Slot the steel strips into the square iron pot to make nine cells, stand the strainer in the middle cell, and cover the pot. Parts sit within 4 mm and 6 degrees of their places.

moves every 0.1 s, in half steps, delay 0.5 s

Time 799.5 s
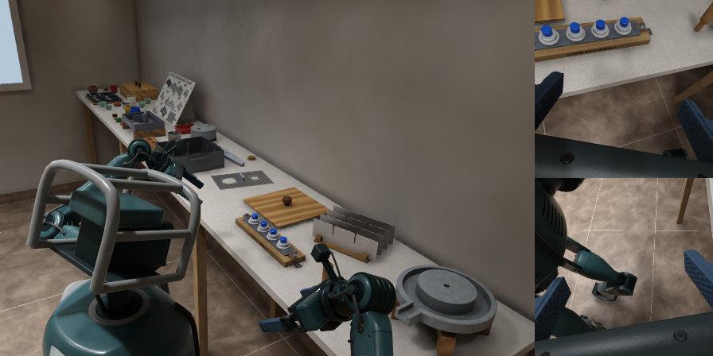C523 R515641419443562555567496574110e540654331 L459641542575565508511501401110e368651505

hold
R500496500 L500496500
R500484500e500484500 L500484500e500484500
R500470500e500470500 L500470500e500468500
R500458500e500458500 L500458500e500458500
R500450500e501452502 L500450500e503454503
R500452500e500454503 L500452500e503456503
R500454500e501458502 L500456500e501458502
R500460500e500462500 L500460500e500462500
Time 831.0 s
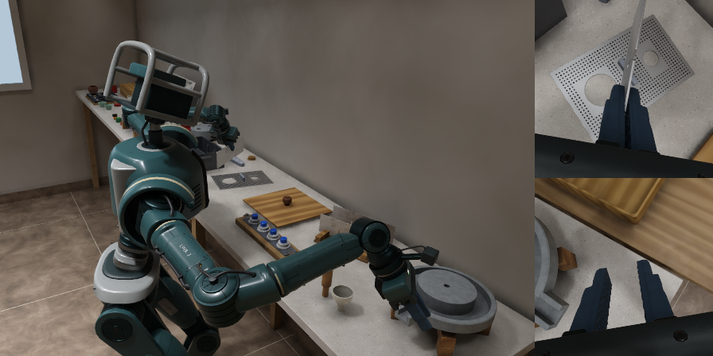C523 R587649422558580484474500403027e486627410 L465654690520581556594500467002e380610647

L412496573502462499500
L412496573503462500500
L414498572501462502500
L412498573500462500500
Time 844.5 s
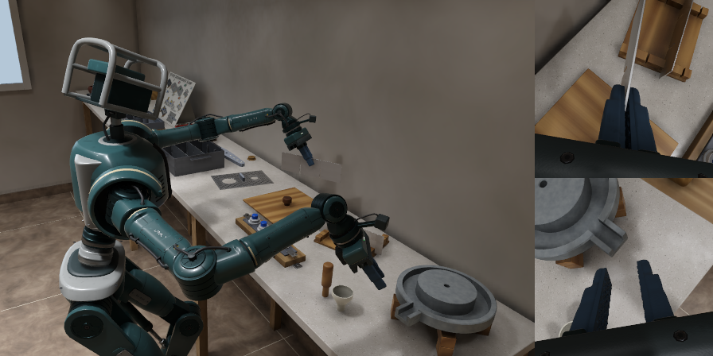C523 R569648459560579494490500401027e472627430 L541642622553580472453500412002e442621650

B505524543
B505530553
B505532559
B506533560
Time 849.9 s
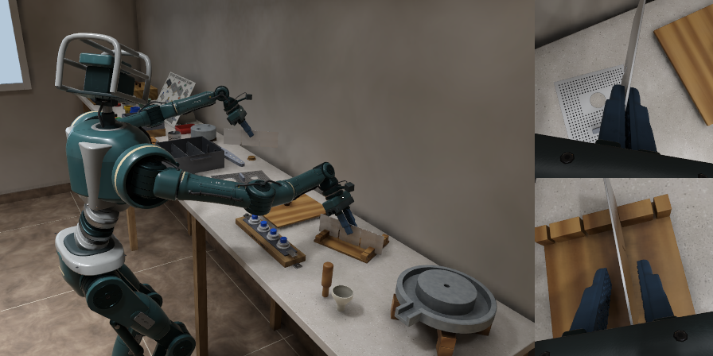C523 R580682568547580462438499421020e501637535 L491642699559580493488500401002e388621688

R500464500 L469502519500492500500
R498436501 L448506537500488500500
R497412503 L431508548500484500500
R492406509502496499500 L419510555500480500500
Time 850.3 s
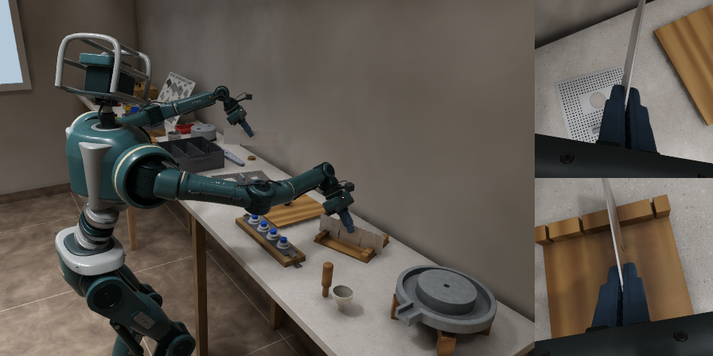C523 R580682568547580462438499421002e501637535 L491642699559580493488500401002e388621688

R483410521500490500500 L413510557500478500500
R472424538499484498500e502462493 L409512560500478500500
R458444557500476500500 L411512561500478500500
R447462571500470500500 L409512563500478500500
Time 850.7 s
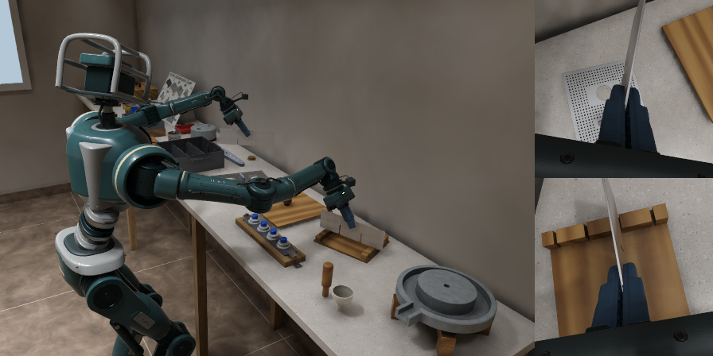C523 R580673568547580462439499421002e502632534 L483644704560580497494500400002e378623692

R440474582500466500500 L411512561500480500500
R435480588500464500500 L411512561500478500500
R435482588500464500500 L409512560498478501500
R435482588500464500500 L408512561500478500500
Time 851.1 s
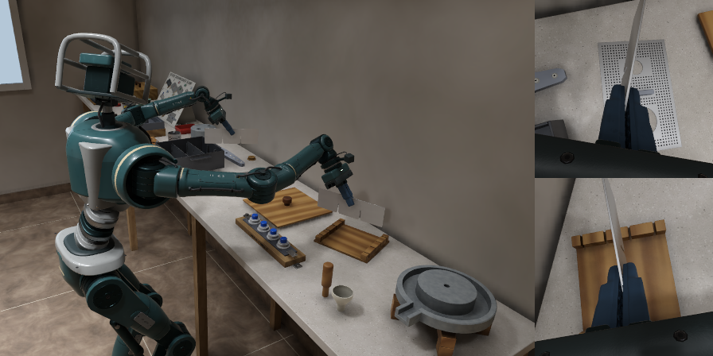C523 R575655574551579467446499416002e503624533 L465646716560580507511501401002e360625696

R435480585501464502500 L409512560500478500500
R434480587501464502500 L411512558500478500500
R435482588502464499500 L411514558500478500500
R435482588502464499500 L415516558500480500500
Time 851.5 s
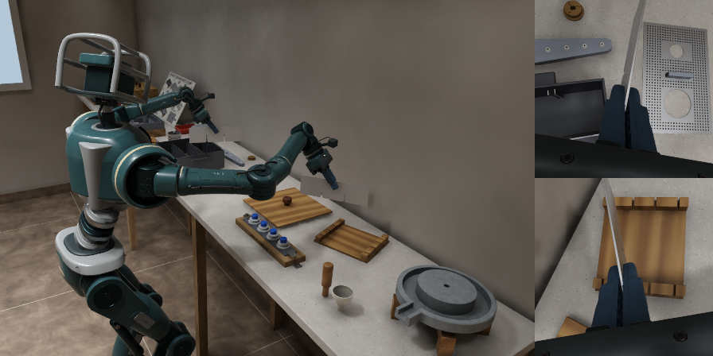C523 R562650592558579481469499405002e502624535 L445649730558580516527500404002e344626695

R437482581500466500500 L426518549500482500500
R444484571500470500500 L445516537500486500500
R454488558500476500500 L465514523500492500500
R470492537500484500500 L483508511500496500500
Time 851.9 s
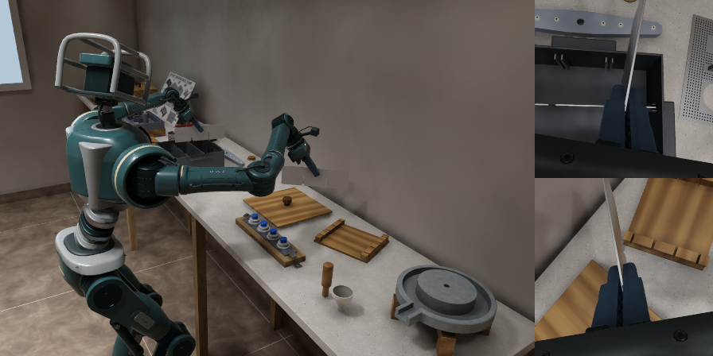C523 R548646610560580497496500400002e502623542 L426652742554580525542500409002e331626692

R487496516 L493502503
L497498500
hold
hold
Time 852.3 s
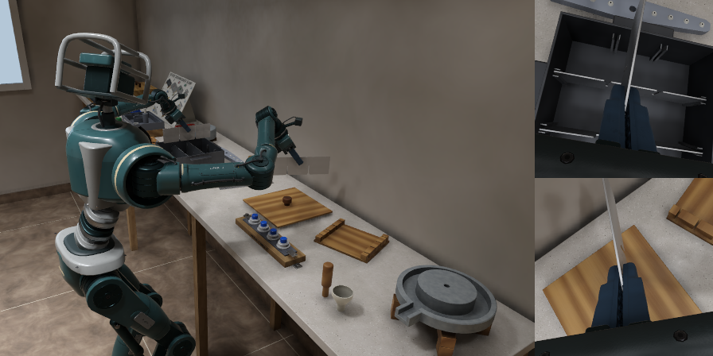C523 R535643627559580512520500402002e500622549 L412656752551580531553500415002e325625690

hold
hold
R500498497 L500498497
hold
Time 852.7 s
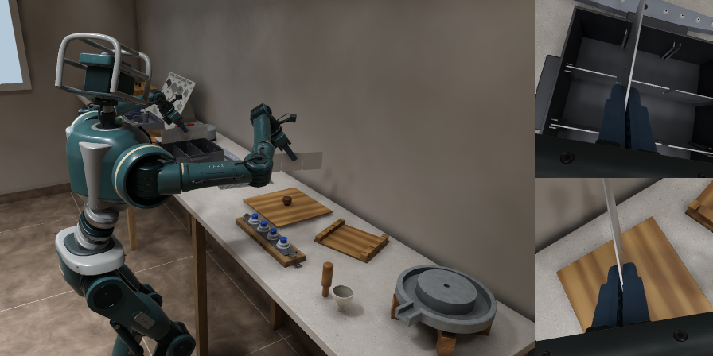C523 R532642630559580514524500403002e499621551 L410657753551580532554500416002e324625689

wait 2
R500498500 L501508502
L505520503
L505530503
L503536503501502502500
L500542500
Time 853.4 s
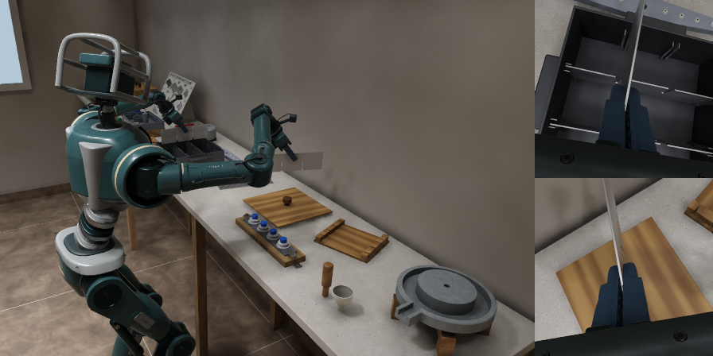C523 R532642630559580514524500403002e500621550 L410657752551580532554500416002e324625689

L499546498500500500500
L499552498
L500556500
L500554500
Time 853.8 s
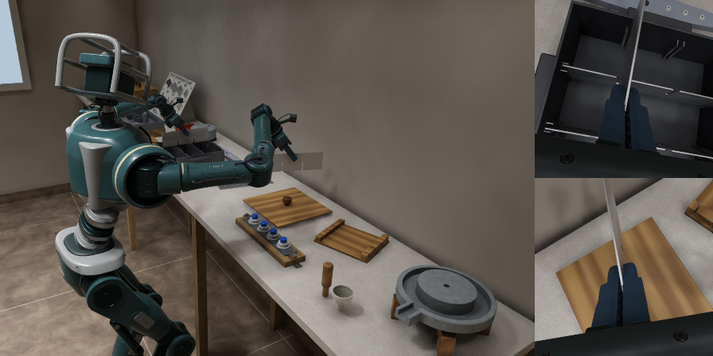C523 R533642630559580514524500403002e500621550 L411663753550580532553500415002e325626690

L499548498
L499536498
L499522498
L499510498
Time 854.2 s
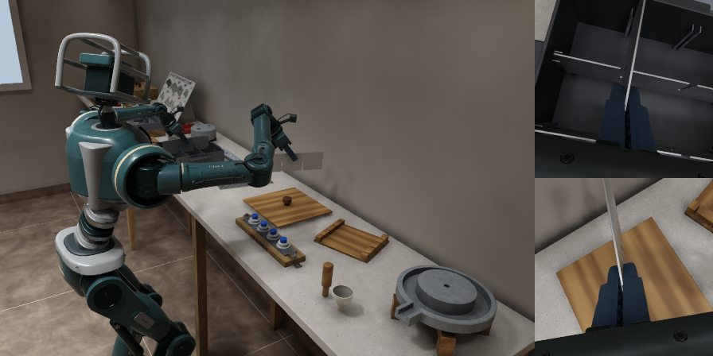C523 R532642630559580514524500403002e500621550 L411674753550580532553500415002e325629689

hold
hold
L499506498498500501525
hold
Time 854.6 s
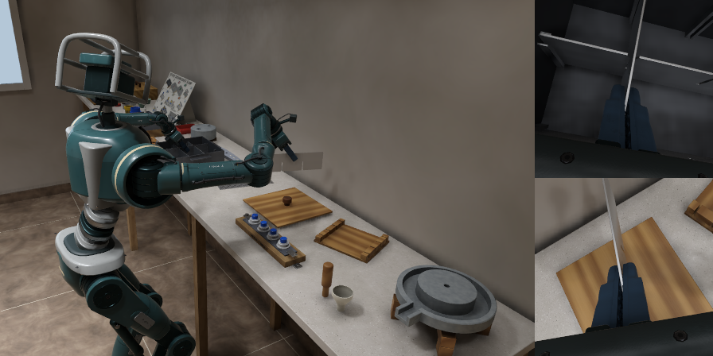C523 R532642630559580514524500403002e500621550 L411682753551580532553500415002e325630689

hold
hold
hold
hold
